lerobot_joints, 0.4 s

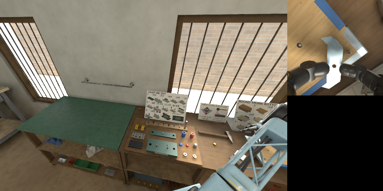R joints 72 61 6 56 -6 64 -87, 368 -829 97, -1 1 -100, 93 36 -1, 17, tips 0 -22 158, 30 105 172, 0 18 159, -30 101 173. Torso joints 479. Base. Head -12 33. Camera 27 184 870, 82 -18 -55, -21 -98 0
{"j1.pos": 72.2, "j2.pos": 61.0, "j3.pos": 6.0, "j4.pos": 56.0, "j5.pos": -6.3, "j6.pos": 64.1, "j7.pos": -87.3, "grip.pos": 11, "thumb_x.pos": 0.0, "thumb_y.pos": -22.3, "thumb_z.pos": 157.7, "index_x.pos": 30.3, "index_y.pos": 105.1, "index_z.pos": 171.8, "middle_x.pos": 0.0, "middle_y.pos": 17.6, "middle_z.pos": 159.3, "ring_x.pos": -30.3, "ring_y.pos": 100.6, "ring_z.pos": 173.5, "t1.pos": 479.0, "forward.pos": 0.0, "left.pos": 0.0, "turn_left.pos": 0.0, "pan.pos": -12.1, "tilt.pos": 33.5}

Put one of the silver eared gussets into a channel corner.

{"j1.pos": 71.9, "j2.pos": 60.4, "j3.pos": 5.8, "j4.pos": 57.3, "j5.pos": -6.4, "j6.pos": 62.9, "j7.pos": -86.8, "grip.pos": 1, "thumb_x.pos": 0.0, "thumb_y.pos": -20.6, "thumb_z.pos": 156.4, "index_x.pos": 30.3, "index_y.pos": 104.2, "index_z.pos": 172.2, "middle_x.pos": 0.0, "middle_y.pos": 13.6, "middle_z.pos": 157.6, "ring_x.pos": -30.3, "ring_y.pos": 101.0, "ring_z.pos": 173.3, "t1.pos": 479.1, "forward.pos": 0.0, "left.pos": 0.0, "turn_left.pos": 0.0, "pan.pos": -12.2, "tilt.pos": 33.5}
